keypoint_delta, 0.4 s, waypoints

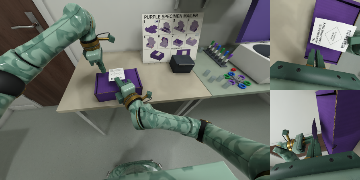R -80 301 289, -53 5 85, 1 100 -6, 0. L -163 303 366, 9 100 2, 21 0 -98, 6. Base. Head -7 52. Camera 420, 0 79 61, 100 0 0

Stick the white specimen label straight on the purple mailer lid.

R503513496500531498501522495 L559519514503500497501500505 B500500500
